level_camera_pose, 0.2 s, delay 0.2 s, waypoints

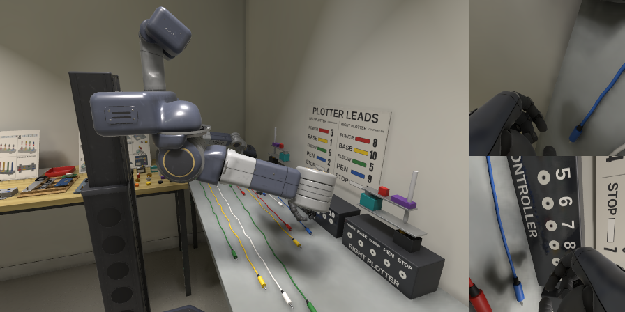R 256 439 729, 34 75 -57, 88 -4 47, 2, tips 17 34 106, 18 60 108, 6 43 74, -10 40 67, -21 39 60. L 82 433 1461, -16 75 64, -96 3 -28, 10, tips 17 -29 106, 18 -65 107, 6 -43 75, -10 -40 66, -21 -39 60. Base. Camera 486, 0 27 96, 100 1 0
R564610432534575443588496547002t500500500i500500500m500500500r500500500l500500500 L521608615484575564404503472010t500500500i500500500m500500500r500500500l500500500 B500500500

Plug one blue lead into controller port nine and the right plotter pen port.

R564610432522575438595496530003m500501500r500500499l500499500 L520608615484575564404503472010t500501500m500499500 B501500500
